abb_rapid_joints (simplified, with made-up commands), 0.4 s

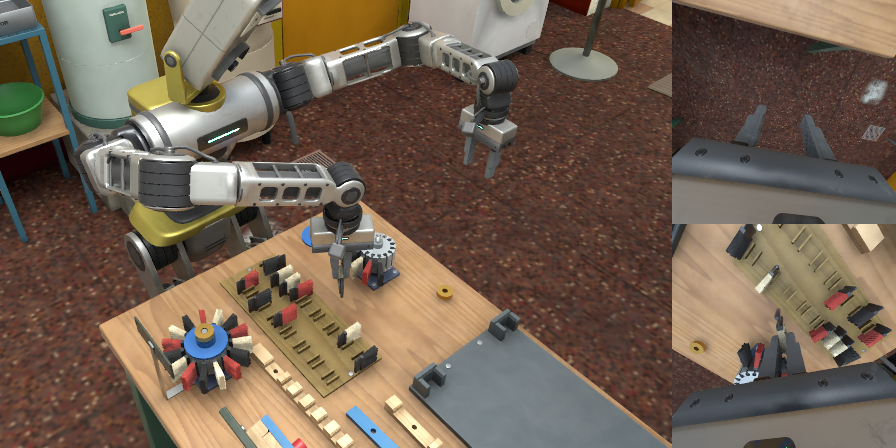R joints 116 5 -113 84 -61 74 105, 436 27 122, 0 0 -100, -58 -81 0, 8. L joints 120 67 -108 86 -79 101 -76, 441 420 186, 0 0 -100, -100 7 0, 50. Torso joints 397. Base. Camera 1052 -566 1010, -54 51 -67, 67 74 2
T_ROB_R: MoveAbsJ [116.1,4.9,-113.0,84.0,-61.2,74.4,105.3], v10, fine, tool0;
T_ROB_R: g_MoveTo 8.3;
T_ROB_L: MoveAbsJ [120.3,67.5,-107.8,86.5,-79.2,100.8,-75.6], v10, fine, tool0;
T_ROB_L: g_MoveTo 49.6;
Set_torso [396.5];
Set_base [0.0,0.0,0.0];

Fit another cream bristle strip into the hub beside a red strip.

T_ROB_R: MoveAbsJ [114.3,-6.4,-103.0,83.9,-63.7,78.2,76.1], v300, fine, tool0;
T_ROB_R: g_MoveTo 0.4;
